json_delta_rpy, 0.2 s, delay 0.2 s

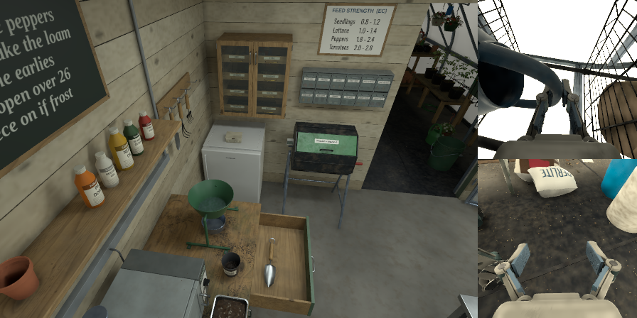R 398 -307 265, 57 63 -53, 78 -62 9, 96. L -274 884 710, -72 67 -15, -17 5 99, 14. Base. Camera 9821 -5800 2193, -79 15 -60, 19 98 -1

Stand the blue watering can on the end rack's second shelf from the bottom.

{"left": {"position": {"x": 0.3, "y": 0.2, "z": -1.5}, "grip": 0.50}}
